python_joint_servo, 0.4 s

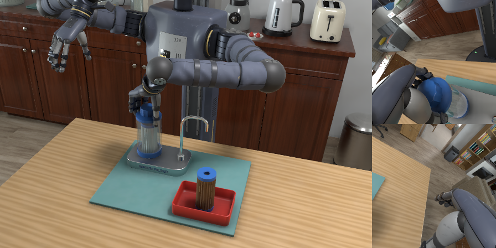R joints 109 36 -76 110 -103 97 -109, 510 -101 310, 0 0 -100, 100 0 0, 96, tips 15 -12 123, 21 106 124, 4 106 125, -13 107 122, -28 104 102. L joints 96 48 -88 96 129 -82 -68, 462 150 177, 0 0 -100, 45 89 0, 72, tips 15 -5 124, 21 -92 126, 4 -92 126, -13 -86 122, -27 -89 109. Torso joints 640. Camera 1267 780 760, -73 -45 -51, -54 84 3
right.servo_j([1.903, 0.623, -1.334, 1.911, -1.794, 1.701, -1.898])
right.gripper.move(0.096)
right.move_thumb(0.015, -0.012, 0.123)
right.move_index(0.021, 0.106, 0.124)
right.move_middle(0.004, 0.106, 0.125)
right.move_ring(-0.013, 0.107, 0.122)
right.move_little(-0.028, 0.104, 0.102)
left.servo_j([1.681, 0.833, -1.536, 1.683, 2.256, -1.431, -1.194])
left.gripper.move(0.072)
left.move_thumb(0.015, -0.005, 0.124)
left.move_index(0.021, -0.092, 0.126)
left.move_middle(0.004, -0.092, 0.126)
left.move_ring(-0.013, -0.086, 0.122)
left.move_little(-0.027, -0.089, 0.109)
torso.move(0.640)

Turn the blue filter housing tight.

right.servo_j([1.906, 0.621, -1.333, 1.913, -1.792, 1.704, -1.895])
left.servo_j([1.714, 0.919, -1.566, 1.796, 2.195, -1.265, -0.944])
left.gripper.move(0.085)
left.move_thumb(0.016, 0.004, 0.124)
left.move_index(0.021, -0.098, 0.126)
left.move_middle(0.004, -0.099, 0.126)
left.move_ring(-0.013, -0.095, 0.122)
left.move_little(-0.027, -0.096, 0.106)
